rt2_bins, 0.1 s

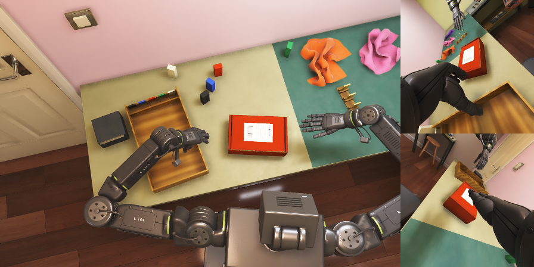R 468 -209 140, -1 14 -99, -2 99 14, 25, tips 47 87 62, 22 120 81, 4 129 86, -15 122 82, -34 103 72. L 370 262 173, 0 0 -100, -50 87 0, 74, tips 13 4 104, 18 -82 106, 4 -83 105, -10 -83 103, -23 -83 88. Base. Camera 9 157 1448, 30 7 -95, 9 -100 -5

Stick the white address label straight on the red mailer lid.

1 128 128 128 128 128 128 176 128 128 128 128 128 128 128 128 128 128 128 128 128 128 128 128 128 128 128 128 128 20 128 128 128 128 128 128 128 128 128 128 128 128 128 128 128 128 128 128
